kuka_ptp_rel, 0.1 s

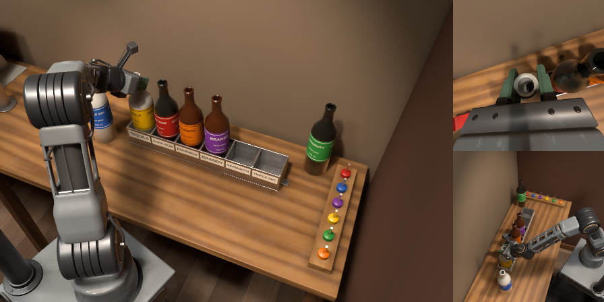R joints -47 21 107 -79 32 -75, 504 332 1061, 79 9 -60, 11 -99 0, 29. Torso joints 510. Camera -84 -461 1844, 52 40 -76, 62 -78 1

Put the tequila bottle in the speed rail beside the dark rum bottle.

PTP_REL {A1 -0.17, A2 -0.24, A3 0.15, A4 0.19, A5 0.15, A6 -0.11}
GRIP(45.1)
